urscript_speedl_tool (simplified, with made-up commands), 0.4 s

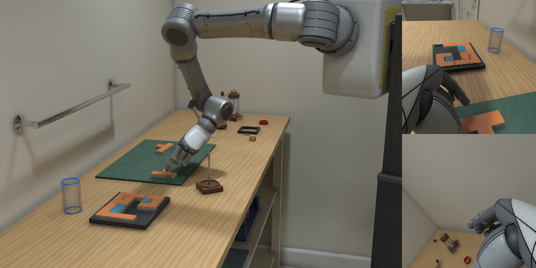R 561 198 2046, -88 47 -3, 2 10 99, 104, tips 9 -10 133, 25 112 135, 7 113 135, -11 113 131. L -100 546 1579, -56 81 17, 25 -3 97, 43, tips 12 -10 134, 16 -91 135, 6 -47 80, -11 -43 71. Base. Camera 600, 0 27 96, 100 1 0

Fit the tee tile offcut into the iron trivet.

right: speedl(in_tool([0.000, 0.000, 0.000, 0.00, 0.00, 0.00]), a=5)
right: rq_move(0)
right: set_thumb([0.000, 0.000, 0.000])
right: set_index([0.000, 0.000, 0.000])
right: set_middle([0.000, 0.000, 0.000])
right: set_ring([0.000, 0.000, 0.000])
left: speedl(in_tool([0.014, 0.001, 0.018, 0.00, 0.00, 0.00]), a=5)
left: rq_move(150)
left: set_thumb([0.000, 0.000, 0.000])
left: set_index([0.000, 0.000, 0.000])
left: set_middle([0.000, 0.000, 0.000])
left: set_ring([0.000, 0.000, 0.000])
set_base([0.000, 0.000, 0.000])
